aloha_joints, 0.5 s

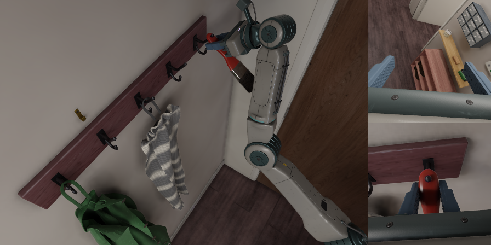R joints 127 40 51 -18 -108 -22, 429 -776 1696, 65 -56 -52, -66 -75 -1, 30. L joints 52 127 110 -67 74 55, 326 524 1574, 85 19 -50, 43 -80 43, 110. Torso joints 775. Camera 535 -157 2215, 2 -55 -84, -99 9 -8
[0.907, 2.223, 1.913, -1.172, 1.298, 0.965, 1.00, 2.217, 0.701, 0.897, -0.314, -1.881, -0.383, 0.27, 0.775]

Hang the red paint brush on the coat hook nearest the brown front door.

[0.908, 2.221, 1.913, -1.173, 1.298, 0.965, 1.00, 2.180, 0.719, 0.916, -0.281, -1.875, -0.373, 0.18, 0.775]
